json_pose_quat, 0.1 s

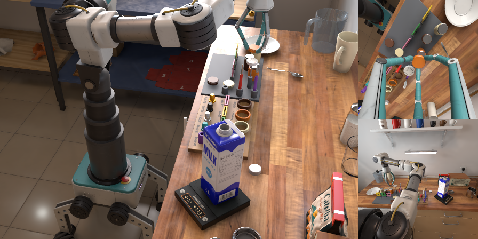R 569 68 1049, -1 0 -100, 99 14 -1, 33, tips 0 -22 198, 21 13 199, -20 12 199. Base. Camera 582 -1231 1770, -16 76 -63, 98 21 0
{"arm": {"position": [0.569, 0.068, 1.049], "rotation": [0.003, -0.657, -0.754, 0.005], "gripper": 0.033, "thumb": [0.000, -0.022, 0.198], "index": [0.021, 0.013, 0.199], "middle": [-0.020, 0.012, 0.199]}, "base": [0.000, 0.000, 0.000]}

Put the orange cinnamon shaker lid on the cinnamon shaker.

{"arm": {"position": [0.578, 0.074, 0.999], "rotation": [0.001, -0.648, -0.762, 0.002], "gripper": 0.018, "thumb": [0.000, -0.006, 0.193], "index": [-0.006, -0.002, 0.189], "middle": [0.007, -0.001, 0.189]}}
